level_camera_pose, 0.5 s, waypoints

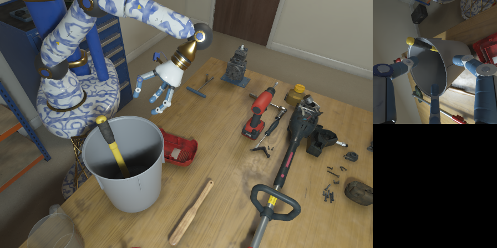R -107 520 572, -62 71 -32, 76 65 -2, 71, tips 0 -41 146, 39 23 147, -38 22 147. Camera 850, 2 74 68, 100 -3 0
R473630393438571468576565498071t500500500i500500500m500500500

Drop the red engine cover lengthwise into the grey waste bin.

R482646406448585497573543447068t500499500i497498500m502499500
